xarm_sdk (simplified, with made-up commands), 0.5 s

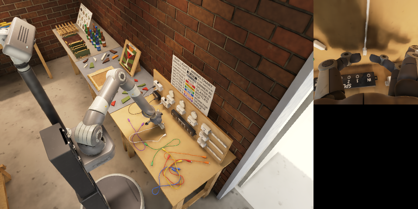R 652 144 869, 46 1 -89, 16 98 9, 21, tips 0 -24 157, 30 120 161, 0 20 158, -30 122 159. Base. Camera 19 -713 2280, 38 56 -74, 83 -56 0
arm.set_servo_cartesian([652.3, 144.3, 869.1, 174.0, 27.0, 168.0])
arm.set_gripper_position(119)
arm.move_thumb(0.0, -24.4, 157.1)
arm.move_index(30.3, 119.6, 161.5)
arm.move_middle(0.0, 20.2, 158.5)
arm.move_ring(-30.3, 122.0, 159.4)
base.move(0.0, 0.0, 0.0)

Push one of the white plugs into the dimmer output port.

arm.set_servo_cartesian([653.7, 142.7, 851.8, 174.0, 27.1, 167.5])
arm.set_gripper_position(131)
arm.move_thumb(0.0, -24.5, 158.1)
arm.move_index(30.3, 124.6, 157.1)
arm.move_middle(0.0, 22.3, 160.3)
arm.move_ring(-30.3, 125.2, 156.4)
base.move(0.1, 0.0, 0.0)
